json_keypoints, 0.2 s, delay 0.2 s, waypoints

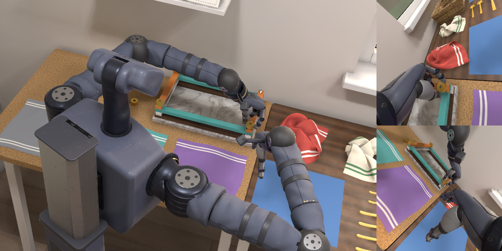R 405 -245 932, 0 0 -100, 74 67 0, 96, tips 15 -12 123, 21 106 124, 4 106 125, -13 107 122, -28 104 102. L 582 -105 872, 0 0 -100, -85 53 0, 3, tips -1 -34 124, 30 -60 125, 7 -44 71, -10 -41 64, -21 -41 57. Base. Camera -674 -733 2144, 59 42 -69, 63 -77 8
{"right": {"points": [405.5, -245.0, 1051.8, 362.2, -283.7, 931.8, 448.6, -206.3, 931.8], "thumb": [15.0, -12.0, 123.1], "index": [21.1, 105.6, 124.2], "middle": [4.0, 106.3, 125.3], "ring": [-12.5, 106.7, 121.6], "little": [-28.1, 104.4, 102.2]}, "left": {"points": [582.0, -104.7, 991.6, 572.5, -98.8, 871.6, 591.8, -110.8, 871.7], "thumb": [-1.5, -34.3, 124.3], "index": [30.1, -60.2, 125.4], "middle": [6.7, -44.0, 70.7], "ring": [-10.1, -41.4, 64.2], "little": [-21.0, -40.5, 57.4]}, "base": [0.0, 0.0, 0.000]}

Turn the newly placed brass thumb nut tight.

{"right": {"points": [405.3, -244.7, 1051.8, 361.9, -283.4, 931.9, 448.3, -206.0, 931.8]}, "left": {"points": [582.7, -104.7, 992.0, 570.1, -97.0, 872.0, 595.3, -112.6, 872.0], "thumb": [1.1, -27.8, 124.3], "index": [28.2, -65.7, 124.9], "middle": [6.7, -44.1, 70.0], "ring": [-10.2, -41.3, 63.5], "little": [-20.6, -40.6, 57.5]}, "base": [0.7, 0.0, 0.000]}
